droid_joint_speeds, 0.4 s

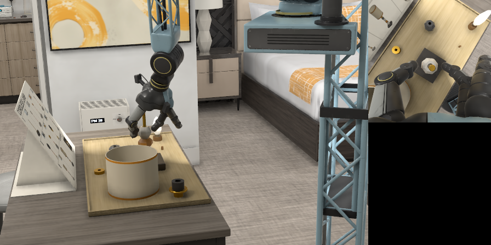R joints -55 57 -19 133 43 -19 123, 512 176 141, 41 -26 -87, -50 -86 2, 58, tips 0 -41 176, 30 117 164, 0 40 178, -30 116 164. Torso joints 769. Camera -218 1822 683, 33 -90 -28, -94 -33 -3

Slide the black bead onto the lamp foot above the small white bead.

[0.09, -0.02, 0.02, -0.01, -0.10, -0.01, -0.03, 0.61, 0.000, 0.000, 0.000, 0.000, 0.000, 0.000, 0.000, 0.000, 0.000, 0.000, 0.010, -0.008, 0.000]
